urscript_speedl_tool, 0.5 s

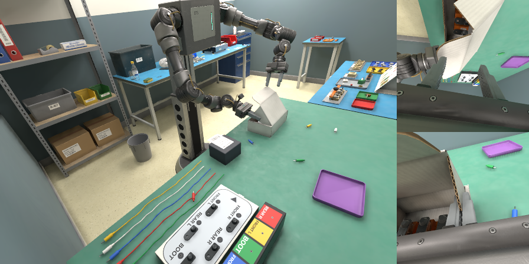R 279 544 926, 73 28 -62, -64 -2 -77, 2. L 387 412 1068, -33 80 -51, 72 -14 -68, 57. Base. Camera 645, -6 54 84, 99 11 0

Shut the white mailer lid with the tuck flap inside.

speedl(in_tool([0.000, 0.000, 0.000, 0.00, 0.00, 0.00]), a=5) # right
rq_move(254) # right
speedl(in_tool([0.057, -0.005, 0.105, 0.24, -0.04, -0.24]), a=5) # left
rq_move(122) # left
set_base([0.000, 0.000, 0.000])
